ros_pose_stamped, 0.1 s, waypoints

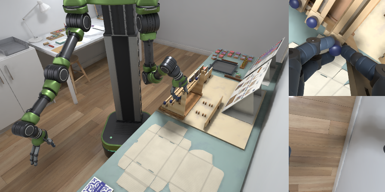R 691 -326 -9, 19 -3 -98, 96 -22 19, 126, tips 0 -75 146, 12 74 147, -12 74 147. L 340 429 171, 0 1 -100, -1 100 1, 6, tips 0 13 145, 12 -12 146, -12 -10 146. Base. Camera 1291 338 914, -78 -10 -61, -11 99 -3
right_pose: {position: {x: 0.6907, y: -0.3257, z: -0.0089}, orientation: {x: 0.779, y: 0.620, z: 0.063, w: 0.071}}
right_gripper: {position: 0.1261}
right_thumb: {thumb_x: 0.0000, thumb_y: -0.0749, thumb_z: 0.1456}
right_index: {index_x: 0.0115, index_y: 0.0736, index_z: 0.1467}
right_middle: {middle_x: -0.0115, middle_y: 0.0736, middle_z: 0.1467}
left_pose: {position: {x: 0.3404, y: 0.4288, z: 0.1706}, orientation: {x: -0.003, y: 1.000, z: 0.007, w: 0.000}}
left_gripper: {position: 0.0065}
left_thumb: {thumb_x: 0.0000, thumb_y: 0.0129, thumb_z: 0.1449}
left_index: {index_x: 0.0115, index_y: -0.0116, index_z: 0.1463}
left_middle: {middle_x: -0.0115, middle_y: -0.0096, middle_z: 0.1456}
base: {forward: 0.0000, left: 0.0000, turn_left: 0.000}

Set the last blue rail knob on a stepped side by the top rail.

right_pose: {position: {x: 0.6912, y: -0.3250, z: -0.0088}, orientation: {x: 0.779, y: 0.620, z: 0.063, w: 0.071}}
left_pose: {position: {x: 0.3389, y: 0.4266, z: 0.1678}, orientation: {x: -0.001, y: 1.000, z: 0.008, w: 0.000}}
left_gripper: {position: 0.0000}
left_thumb: {thumb_x: 0.0000, thumb_y: 0.0046, thumb_z: 0.1421}
left_index: {index_x: 0.0115, index_y: -0.0039, index_z: 0.1437}
left_middle: {middle_x: -0.0115, middle_y: -0.0027, middle_z: 0.1427}
base: {forward: 0.0004, left: -0.0002, turn_left: 0.000}
